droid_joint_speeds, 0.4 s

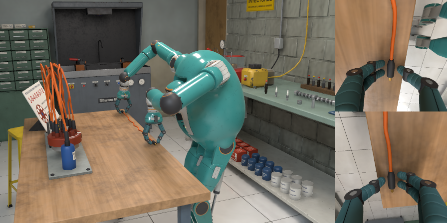R joints 29 109 -55 107 89 -49 17, 309 -573 18, 5 -14 -99, 100 0 5, 25, tips 0 -21 145, 12 21 146, -12 21 146. L joints 75 44 -76 128 68 -96 99, 309 104 18, 5 12 -99, -100 0 -5, 26, tips 0 22 145, 12 -21 147, -12 -21 147. Torso joints 472. Base. Camera 816 1705 595, -33 -91 -25, -94 35 -1

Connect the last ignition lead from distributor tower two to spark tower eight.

[0.00, -0.01, 0.00, -0.01, 0.00, -0.01, 0.00, 0.89, 0.000, 0.014, -0.001, 0.000, -0.016, 0.000, 0.000, -0.021, 0.000, 0.00, 0.00, 0.00, -0.01, 0.00, 0.00, -0.01, 0.90, 0.000, -0.015, 0.000, 0.000, 0.022, 0.000, 0.000, 0.021, 0.000, 0.000, 0.000, 0.000, 0.000]
